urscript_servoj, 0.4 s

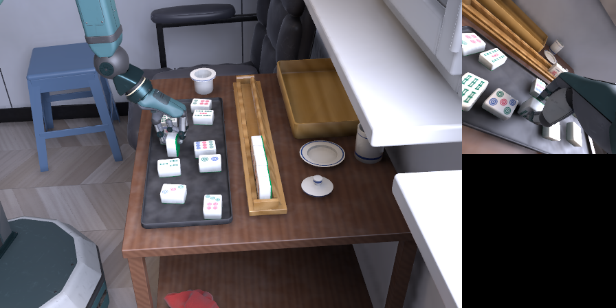R joints -4 67 108 -32 0, 568 49 48, 0 0 -100, 100 6 0, 13, tips 16 26 125, 15 63 126, 7 44 66. Torso joints 734. Camera 930 -972 779, -17 79 -59, 98 19 -3
servoj([-0.0657, 1.1702, 1.8827, -0.5602, 0.0013])
rq_move(222)
set_thumb([0.016, 0.026, 0.125])
set_index([0.015, 0.063, 0.126])
set_middle([0.007, 0.044, 0.066])
set_torso([0.734])

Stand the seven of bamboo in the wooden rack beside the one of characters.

servoj([-0.0578, 1.0903, 1.8806, -0.4776, 0.1722])
rq_move(255)
set_thumb([0.016, 0.033, 0.124])
set_index([0.016, 0.057, 0.124])
set_middle([0.007, 0.044, 0.067])
